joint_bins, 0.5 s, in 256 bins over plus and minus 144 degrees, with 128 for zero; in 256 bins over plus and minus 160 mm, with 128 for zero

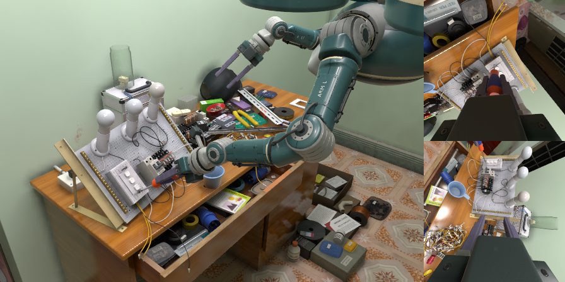R joints 53 8 -57 88 -137 64 127, 439 96 431, 43 57 -69, 75 19 63, 42. L joints -23 48 6 87 -142 20 -16, 352 454 268, 75 15 -64, 14 91 39, 25. Torso joints 684. Camera -317 1025 909, 56 -65 -51, -75 -66 0

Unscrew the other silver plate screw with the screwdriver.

128 128 128 128 128 128 128 135 128 135 122 127 125 124 83 0 127
